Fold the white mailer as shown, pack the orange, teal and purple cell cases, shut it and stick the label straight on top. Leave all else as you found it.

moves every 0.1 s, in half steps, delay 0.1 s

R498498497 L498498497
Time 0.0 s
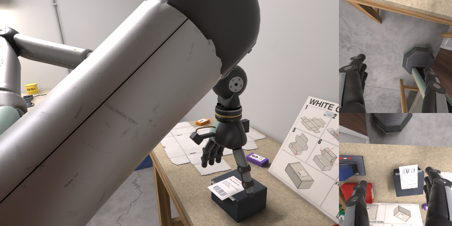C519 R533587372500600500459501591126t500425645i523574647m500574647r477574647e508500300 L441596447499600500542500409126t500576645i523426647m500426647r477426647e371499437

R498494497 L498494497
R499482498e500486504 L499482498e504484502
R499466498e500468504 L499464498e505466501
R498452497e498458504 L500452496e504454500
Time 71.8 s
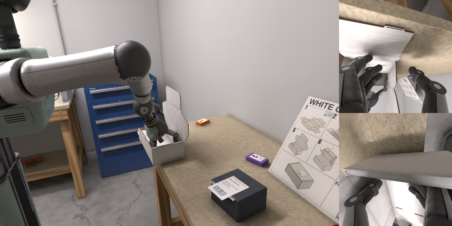C519 R491620472534592521411539476058t500461645i523534646m500537647r477538647e477517393 L481619537535574442588495546059t500539645i523448647m500462646r477462647e384550585

R503532498i500522503m500509501 L573498538524520514500
Ri500523503m500509501 L578498531524520514500
Rm500509501 L563496493510514506500i500503500
Ri500523503m500509501 L544498444491506496500
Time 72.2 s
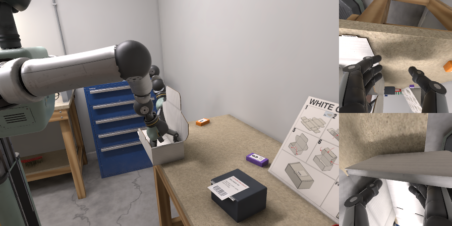C519 R492620472534592521411538476059t500461645i523535646m500538647r477538647e477516393 L495618542521583448594497534059t500539645i523461647m500462646r477462647e408543573

Ri500523503 L501506427480502493500
L460504440480502493500
Ri500524503 L453502448477500493500
L472502445474500492500
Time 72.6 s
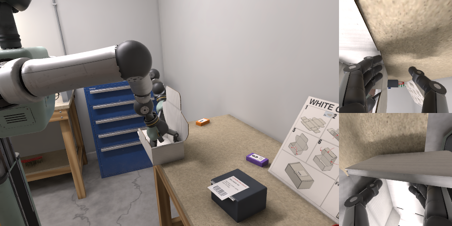C519 R491620472534592521411539476059t500461645i523535646m500538647r477538647e477516393 L491618529525573436594497533059t500539645i523462647m500462646r477463647e401550576

Ri500525502 L498504441473500490500
Rm500509500 L519504445474498492500r500498500
L525506453480488493500
Ri500526502m500509500 L522506459487476494500
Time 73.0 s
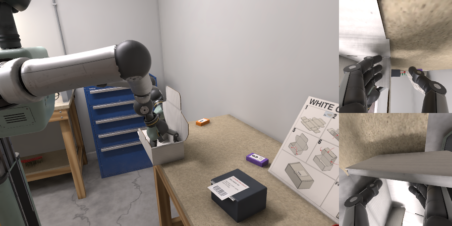C519 R492620472534592521411539476060t500461645i523535646m500538647r477538647e477516393 L493619517531559425593497537059t500539645i523462647m500462646r477461646e397558575

L513506474494478497500
L507502489
Ri500526502
hold
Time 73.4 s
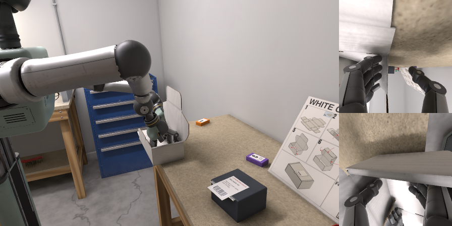C519 R492620472534592521411539476060t500461645i523535646m500539647r477538647e477516393 L495619514539556427589497545059t500539645i523462647m500462646r477461646e394562575

Ri500527502 Lr500501500
Ri500527501 L502500499
L492500514506508503500r500502501
L482498536515520505500
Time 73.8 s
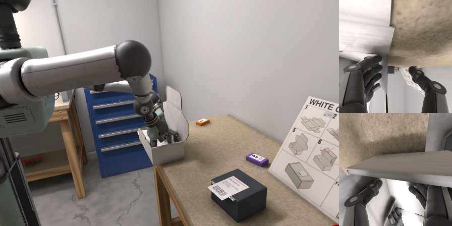C519 R492620472534592521411539476060t500461645i523536646m500539646r477538647e477516393 L494619515537557427590497543059t500539645i523462647m500462646r477460647e394561575

Rt500499500i500528501m500507501 L472494558524520509500r500503500
L462494569529512513500
L449496563530506512500r500501500
L435496547532502511500r500499500
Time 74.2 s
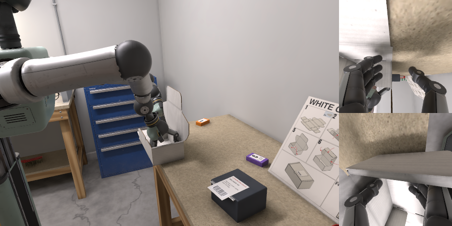C519 R492620472534592521411539476060t500461645i523536645m500539646r477538647e477516393 L485618529525573436594496533059t500539645i523462647m500462646r477463647e394551579

L420496517530500512500e454468532
Rm500506501 L406496495528500512500
L403496481525500511500
Rt500498501 L399498478525500511500
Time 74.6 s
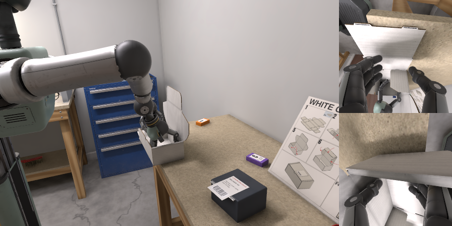C519 R492620472534592521411539476060t500461645i523536645m500539646r477538647e477516393 L465618530519586453594497533059t500539645i523462647m500462646r477462647e383546586

L401498477525500511500
L400500475522500510500
Rm500505501 L402500472516500507500
Rt500498500 L406502467
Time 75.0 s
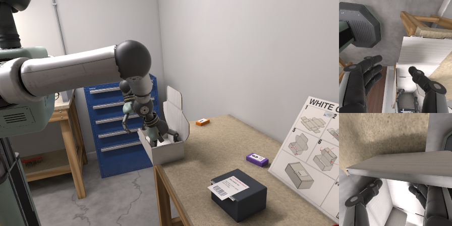C519 R492620472534591521411539476060t500461645i523536645m500539646r477538647e477516393 L443617525514594468594497533059t500539645i523462647m500462646r477462647e374544589

L434504474
Ri500529501 L474502487
hold
hold
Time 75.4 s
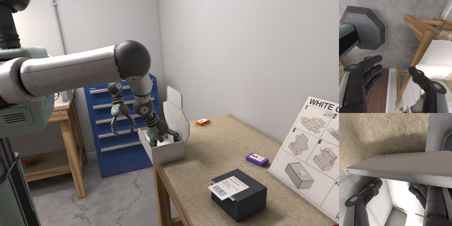C519 R492620472534592521411539476060t500461645i523536645m500539646r477538647e477516393 L434618522514594468594497533059t500539645i523462647m500462646r477462647e369543590

hold
Rm500504502
L503500498
L506502499
L506502499
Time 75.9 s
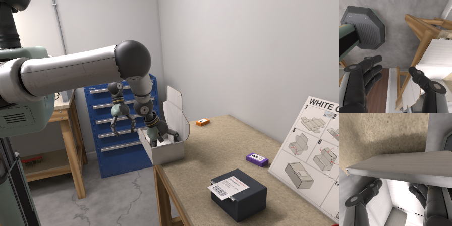C519 R492620472534592521411539476060t500461645i523536646m500539647r477538647e477516393 L434618521513594468595498533059t500539645i523462647m500462646r477462647e370544590

Rt500497499m500504501
hold
Ri500530500
L503500498
Rt500498500 L512500470501500502500
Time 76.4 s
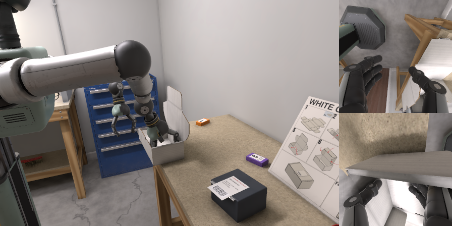C519 R492620472534592521411539476061t500460644i523536645m500539647r477538647e477516393 L435618521513594468595498533059t500539645i523462647m500462646r477462647e370544590

L527500431500500504500e574514480
L537500437e577504478
Rt500498501 L541498476e547492486
L539498500e526488494
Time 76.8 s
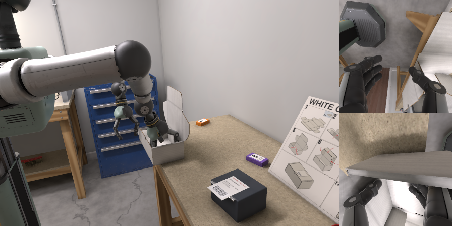C519 R492620472534592522411539476061t500460644i523536645m500539647r477538647e477516393 L442618511511594468595500533059t500539645i523462647m500462646r477462647e384545586

Ri500531500m500503501 L539500503
L539500496
L540500488t500501500
L528500488
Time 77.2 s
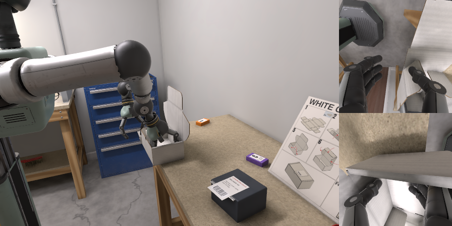C519 R492620472534591521411539476061t500460645i523536645m500539646r477538647e477516393 L450618511511594468595500533059t500539645i523462647m500462646r477462647e390544584

Rt500499500 L512500493
hold
hold
Rm500502501 L510494478e521488492
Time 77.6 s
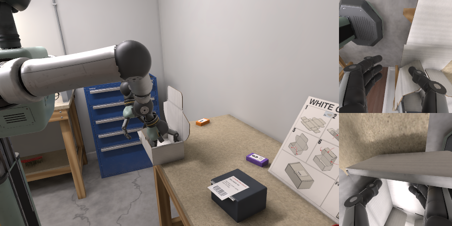C519 R492620472534591521411539476061t500460645i523536645m500539646r477538647e477516393 L451618510511594468595500533059t500539645i523462647m500462646r477462647e391544583

L518490455t500502500e543482482
L519492442e547490477
L516498440
L515498438
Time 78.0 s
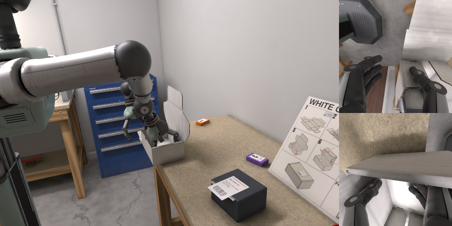C519 R492620472534592521411539476061t500460645i523536645m500539646r477538647e477516393 L454616500511594469594500533061t500541645i523462647m500462646r477462647e401542578

L511500440
L506502462t500499500
Rm500501502 L502502487
Lt500498500
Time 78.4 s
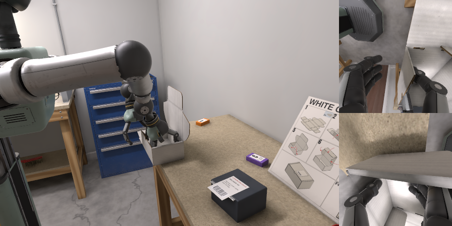C519 R492620472534592522411539476061t500460645i523536645m500539647r477538647e477516393 L456616492511594468595499533062t500542645i523462647m500462646r477462647e407544574

Lt500501500i500497500m500497500r500497500
Lt500503500i500495500m500495500r500495500
Lt500504500m500495500
Ri500532500
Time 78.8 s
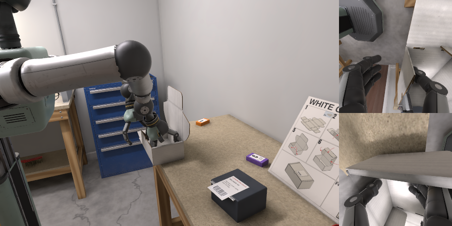C519 R492620472534592522411539476061t500460645i523536645m500539647r477538647e477516393 L456616492511594468595499533068t500544645i523459647m500459647r477458647e407544574

Rm500501501 L500500504t500502500
L491500536
L481500571498500501500
Rt500499501 L474500587496496500500
